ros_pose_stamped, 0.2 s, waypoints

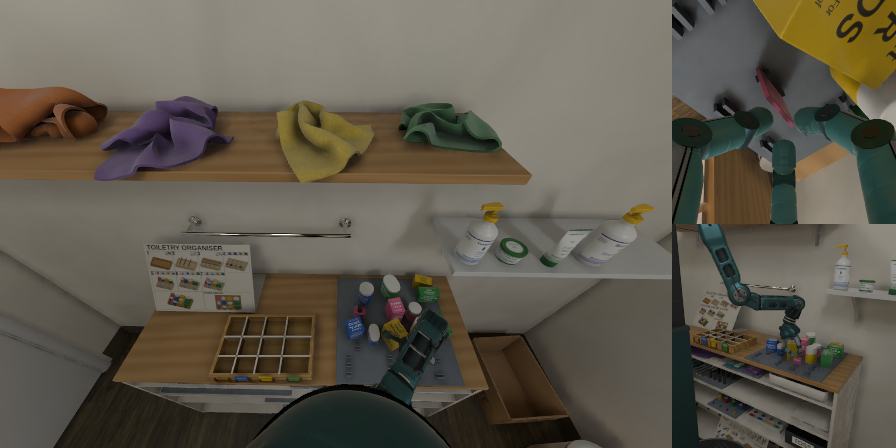R 399 -230 77, 16 -32 -93, 56 -75 35, 19, tips 0 -18 153, 15 9 153, -15 9 152. Base. Head 8 44. Camera 111 12 943, 71 10 -69, 14 -99 0
pose: {position: {x: 0.3993, y: -0.2297, z: 0.0770}, orientation: {x: 0.935, y: 0.303, z: 0.027, w: 0.180}}
gripper: {position: 0.0193}
thumb: {thumb_x: 0.0000, thumb_y: -0.0184, thumb_z: 0.1525}
index: {index_x: 0.0153, index_y: 0.0088, index_z: 0.1526}
middle: {middle_x: -0.0154, middle_y: 0.0089, middle_z: 0.1524}
base: {forward: 0.0000, left: 0.0000, turn_left: 0.000}
head: {pan: 0.139, tilt: 0.767}

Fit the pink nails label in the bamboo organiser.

pose: {position: {x: 0.3995, y: -0.2308, z: 0.0629}, orientation: {x: 0.935, y: 0.303, z: 0.028, w: 0.180}}
gripper: {position: 0.0196}
thumb: {thumb_x: 0.0000, thumb_y: -0.0184, thumb_z: 0.1526}
index: {index_x: 0.0157, index_y: 0.0089, index_z: 0.1527}
middle: {middle_x: -0.0155, middle_y: 0.0093, middle_z: 0.1525}
